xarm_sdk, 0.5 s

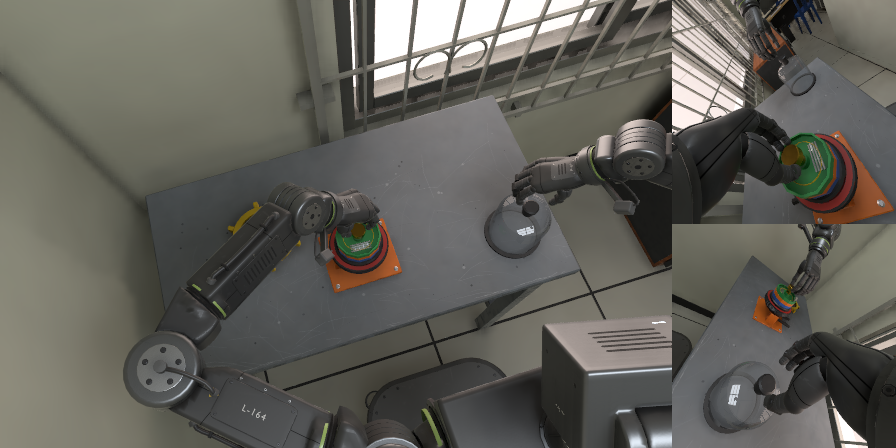R 404 -197 171, 0 0 -100, 39 92 0, 44, tips 12 11 105, 18 68 105, 3 67 105, -10 68 102, -23 70 92. L 456 131 157, 0 0 -100, -17 98 0, 28, tips 12 -19 105, 18 -59 105, 3 -59 106, -10 -59 103, -23 -60 92. Base. Camera 128 219 1044, 37 -5 -93, -29 -96 -6
right.set_servo_cartesian([403.7, -196.7, 171.2, 179.7, 0.2, 157.2])
right.set_gripper_position(465)
right.move_thumb(12.5, 10.8, 104.5)
right.move_index(17.5, 67.7, 105.4)
right.move_middle(3.5, 67.5, 105.2)
right.move_ring(-10.3, 67.9, 102.1)
right.move_little(-23.3, 69.6, 91.8)
left.set_servo_cartesian([456.3, 131.4, 157.0, -179.8, 0.0, -170.0])
left.set_gripper_position(294)
left.move_thumb(12.2, -18.8, 104.6)
left.move_index(17.6, -59.4, 105.4)
left.move_middle(3.1, -59.2, 105.8)
left.move_ring(-10.4, -58.9, 102.5)
left.move_little(-23.3, -60.3, 91.6)
base.move(0.0, 0.0, 0.0)

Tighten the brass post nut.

right.set_servo_cartesian([403.8, -196.1, 171.2, 179.7, 0.1, 157.2])
right.set_gripper_position(466)
right.move_thumb(12.5, 10.9, 104.1)
right.move_index(17.4, 67.3, 105.6)
right.move_middle(2.6, 67.6, 105.2)
right.move_ring(-10.3, 67.7, 102.1)
right.move_little(-23.2, 70.1, 91.7)
left.set_servo_cartesian([456.4, 131.9, 156.8, -179.8, -0.1, -170.0])
left.set_gripper_position(55)
left.move_thumb(16.5, -51.8, 91.6)
left.move_index(16.8, -40.6, 99.5)
left.move_middle(3.7, -49.0, 102.1)
left.move_ring(-10.4, -53.9, 102.5)
left.move_little(-23.3, -55.3, 91.6)
base.move(0.0, -0.1, 0.0)
